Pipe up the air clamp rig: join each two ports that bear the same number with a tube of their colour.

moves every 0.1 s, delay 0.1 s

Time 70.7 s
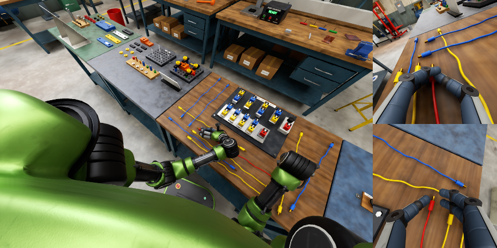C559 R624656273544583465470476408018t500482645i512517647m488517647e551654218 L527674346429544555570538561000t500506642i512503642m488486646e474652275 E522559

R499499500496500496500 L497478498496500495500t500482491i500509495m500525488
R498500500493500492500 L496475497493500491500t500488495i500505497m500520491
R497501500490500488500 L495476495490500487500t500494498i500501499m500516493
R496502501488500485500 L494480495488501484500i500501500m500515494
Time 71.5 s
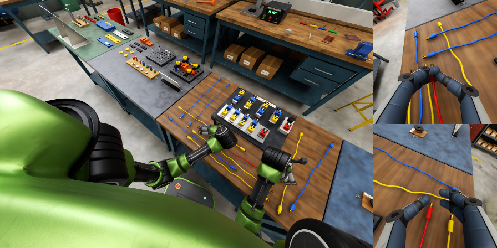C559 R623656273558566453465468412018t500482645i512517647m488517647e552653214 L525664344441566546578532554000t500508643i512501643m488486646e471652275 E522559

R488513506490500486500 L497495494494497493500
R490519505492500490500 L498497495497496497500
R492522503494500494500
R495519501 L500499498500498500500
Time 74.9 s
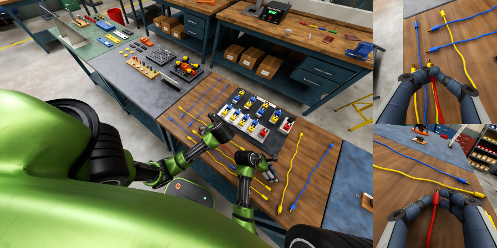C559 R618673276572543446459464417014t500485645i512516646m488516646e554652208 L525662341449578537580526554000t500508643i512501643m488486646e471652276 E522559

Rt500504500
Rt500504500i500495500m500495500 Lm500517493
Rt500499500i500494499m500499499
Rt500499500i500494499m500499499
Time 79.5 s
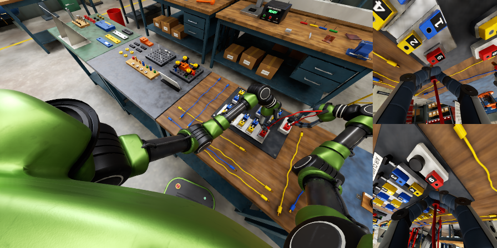C559 R658647344457590509519519404000t500491644i512498643m488514647e617617271 L613647337524590464597482519000t500509645i512503643m488487646e513622307 E522559

hold
hold
hold
R498498500
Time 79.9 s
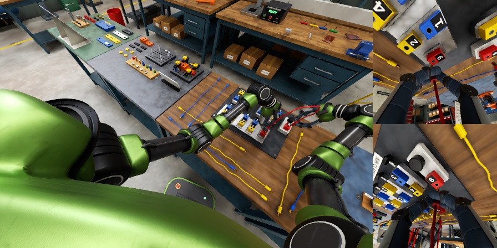C559 R658647344457590509519519404000t500491644i512498643m488514646e617617271 L613648337524590464597482519000t500509645i512503643m488487646e513622307 E522559

hold
hold
hold
R498502500 L500501500
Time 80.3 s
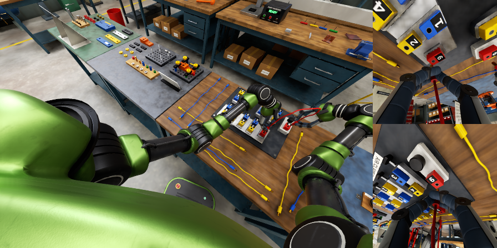C559 R658647344457590509519519404000t500491644i512498643m488514646e617617271 L613648337524590464597482519000t500509645i512503643m488487646e513622307 E522559

R498506501 L501504501
R498509502 L503507501
R498509502 L503508501
R497507502 L502507500
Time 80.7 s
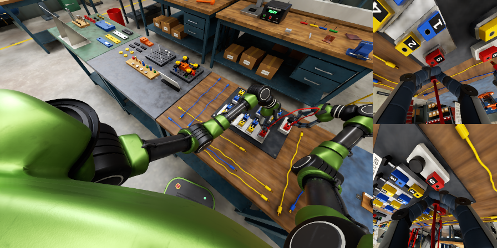C559 R658649344457590509519519404000t500491644i512498643m488514646e616617271 L614649338524590464597482519000t500509645i512503643m488487646e513621307 E522559

R497505501 L501505498
R496504500 L500503497
R496503499 L500503497
R496503499 L499504497
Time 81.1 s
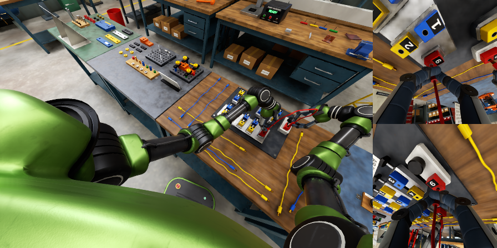C559 R657651345457590509519519404000t500491644i512498643m488514646e616617271 L615651337524590464597482519000t500509645i512503643m488487646e513621307 E522559

R496503499 L499504497
R497503499 L498504498
R499503499 L498503500
hold
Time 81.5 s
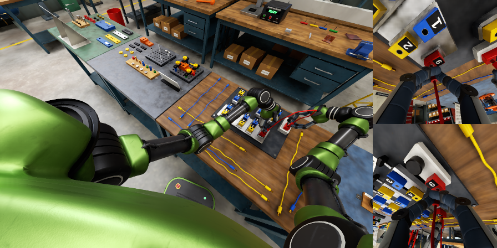C559 R656653345457590509519519404000t500491644i512498643m488514646e615618271 L615653337524590464597482519000t500509645i512503643m488487646e513622306 E522559

Rt500512495i500496498m500481492 L498502501t500486493i500505497m500519491
Rt500515493i500494497m500479490 Lt500483492i500507496m500522490
Rt500518491i500492495m500476488 Lt500480489i500509494m500524488
Rt500521489i500490494m500474487 Lt500477487i500511493m500527486
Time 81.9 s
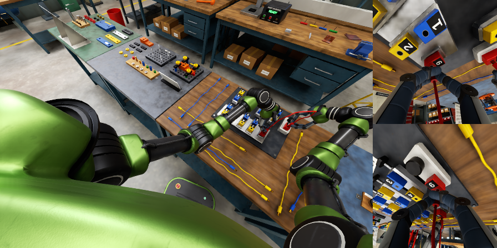C559 R657653345457590509519519404000t500492644i512497642m488513646e616618271 L615653337524590464596482519000t500509644i512504642m488487646e514622307 E522559

Rt500523486i500488492m500471485 Lt500475485i500513492m500529485
Rt500525484i500486491m500469483 L499501499t500474484i500513491m500530483
R498502500 L499502499
R499503500t500524485 L498504499
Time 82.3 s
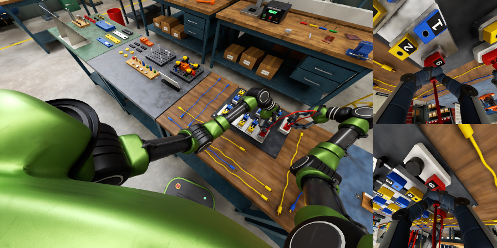C559 R657653345457590509519519404000t500493643i512495641m488514646e616618271 L615653337524590463597482519000t500508644i512505641m488487646e513621307 E522559

R499505501t500524486 L498505499
R499506501 L498507499
R498507500
R498506500
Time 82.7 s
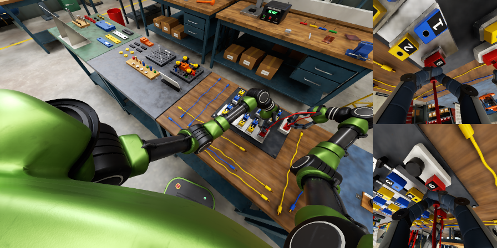C559 R657653346457590509519519404000t500493643i512495641m488514646e616617272 L615654337524590464596481519000t500507643i512505641m488487646e514622307 E522559

L499504499
hold
hold
hold
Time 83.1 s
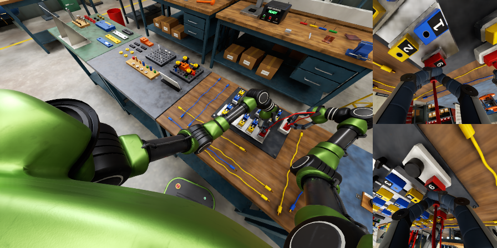C559 R657654346457590509519519404000t500493643i512495641m488514646e616618272 L615654337524590464596481519000t500507643i512505641m488487646e513622307 E522559

hold
R498500500t500512494i500494496m500483493 L499500499t500487494i500506496m500517493
R498498500t500499500i500499500m500499500 L499498500t500501500i500501500m500501500
Rt500499500i500501500m500501500 Lt500501500i500499500m500499500
R498497500500500499500t500498500i500503500m500502500 L499497500501500500500t500502500i500498500m500498500
R497494499499500495500t500497500i500504500m500503500 L499494498504500502500t500503500i500496500m500497500
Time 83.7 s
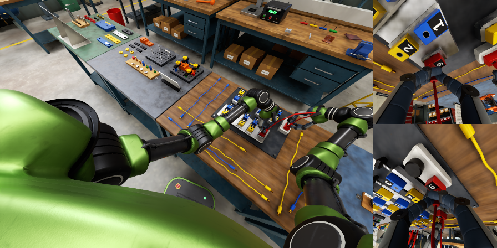C559 R657654345457590509519518404000t500491644i512497642m488516647e616618271 L615654337524590463597482519000t500510644i512504642m488485646e513622306 E522559

R496489499498500491500m500503500 L499490496508500504500t500502500
R495486498498500487500t500498500 L499486495511500507500m500498499
R496486498498500486500t500498500i500509502m500500499 L499486495512500507500t500502500i500492502m500499500
R497490498498500490500t500497501i500512503m500497499 L499489496509500506500t500503501i500488503m500501500
